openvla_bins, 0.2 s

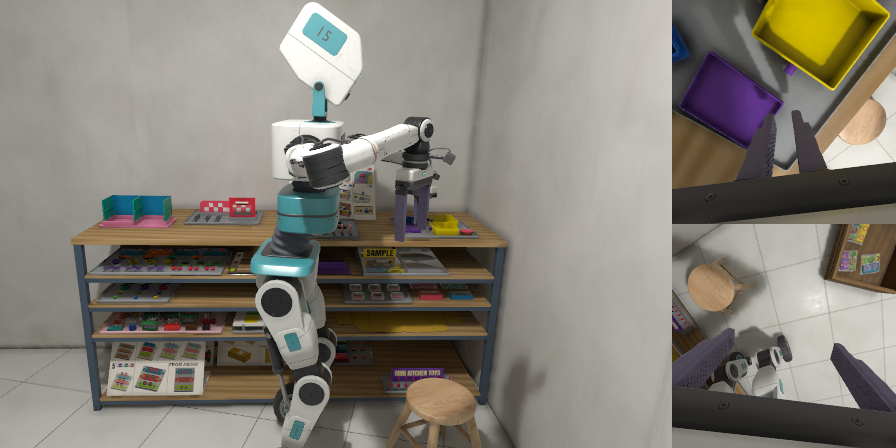R 196 17 1227, -2 97 26, -54 20 -81, 128. L 364 -8 2053, -2 97 26, 70 20 -69, 22. Base. Camera 565, 2 -97 -26

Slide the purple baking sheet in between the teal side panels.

128 128 128 128 128 128 255 130 124 137 128 102 121 43 128 128 128
